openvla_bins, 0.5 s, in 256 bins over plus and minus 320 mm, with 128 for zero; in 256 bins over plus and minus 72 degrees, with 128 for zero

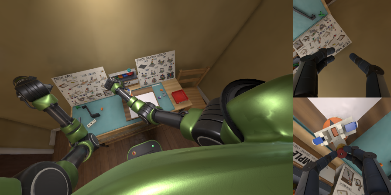R -228 -44 916, -1 49 87, -35 82 -46, 15, tips 0 -20 144, 12 11 145, -12 14 146. L -616 -74 580, -41 -8 91, -83 -38 -41, 36, tips 0 27 145, 12 -26 146, -12 -26 146. Base. Camera 890, 0 -50 -87

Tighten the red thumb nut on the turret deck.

128 128 128 128 130 132 0 128 129 128 128 129 129 128 127 127 128 128 128 128 128 128 73 128 128 128 128 128 128 128 128 128 128 128 128
